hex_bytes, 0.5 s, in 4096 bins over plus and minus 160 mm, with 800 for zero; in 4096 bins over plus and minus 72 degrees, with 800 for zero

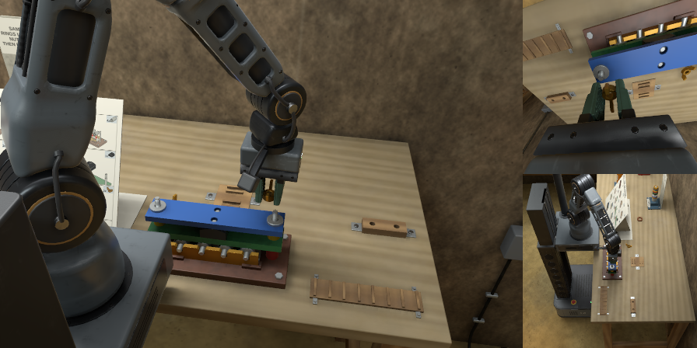R 31 508 624, -1 100 1, -98 -1 19, 21. Base. Camera 1522, 2 60 80, 100 -3 0

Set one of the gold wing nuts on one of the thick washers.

87C7898B27FE7FF7C5E03800800800
